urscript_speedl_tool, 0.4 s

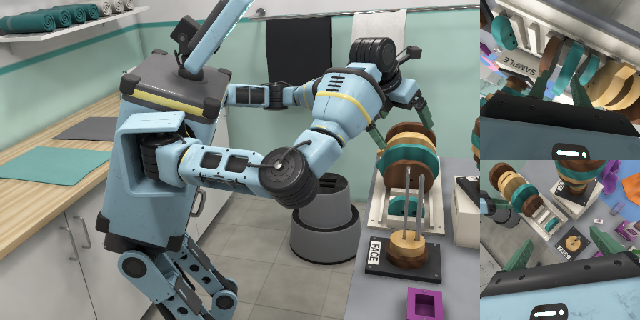R 345 388 998, 46 82 33, 58 0 -81, 110. L 402 613 1361, 48 79 -38, 32 25 92, 43. Base. Camera 765, -4 42 91, 99 10 0

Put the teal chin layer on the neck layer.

speedl(in_tool([0.000, 0.000, 0.000, 0.00, 0.00, 0.00]), a=5) # right
rq_move(0) # right
speedl(in_tool([-0.030, 0.127, -0.020, -0.42, 0.00, 0.33]), a=5) # left
rq_move(155) # left
set_base([0.000, 0.000, 0.000])
